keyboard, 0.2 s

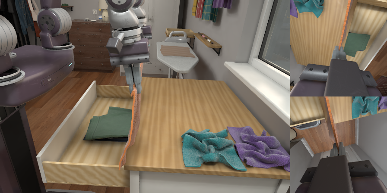R -19 212 494, 15 99 0, 99 -15 -5, 7. L -4 216 827, 14 99 -2, -99 14 4, 3. Base. Camera 680, 1 43 90, 100 -3 0

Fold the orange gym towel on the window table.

R> r17 s4 l1 x1 L> a1 r17 w3 l1 x3
